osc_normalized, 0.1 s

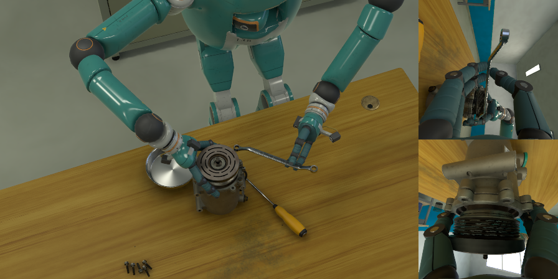R 599 -266 152, 30 62 -72, -93 35 -8, 120, tips 0 -69 147, 12 71 147, -12 65 149. L 659 -77 198, 74 -67 -5, 4 -3 100, 1, tips 0 10 145, 12 -8 147, -12 -8 146. Camera 1522 -479 1729, -54 12 -83, 28 96 -4

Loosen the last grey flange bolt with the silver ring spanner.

[0.000, 0.000, 0.000, 0.000, 0.000, 0.000, -0.93, 0.000, -0.010, -0.002, 0.000, 0.008, -0.007, 0.000, 0.000, 0.000, 0.009, -0.032, -0.027, 0.003, -0.002, 0.012, 1.00, 0.000, 0.000, 0.000, 0.000, 0.000, 0.000, 0.000, 0.000, 0.000]
